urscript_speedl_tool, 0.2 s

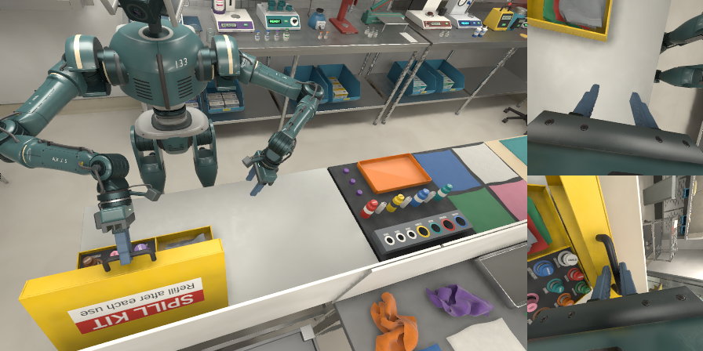R -236 639 244, 23 64 -74, 19 -77 -61, 16. L 55 763 568, -33 94 -7, -25 -1 97, 56. Base. Camera 961, 10 77 63, 99 -13 0

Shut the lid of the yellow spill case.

speedl(in_tool([0.000, -0.022, -0.014, 0.01, 0.00, 0.00]), a=5) # right
rq_move(218) # right
speedl(in_tool([0.000, 0.000, 0.000, 0.00, 0.00, 0.00]), a=5) # left
rq_move(126) # left
set_base([0.000, 0.000, 0.00])
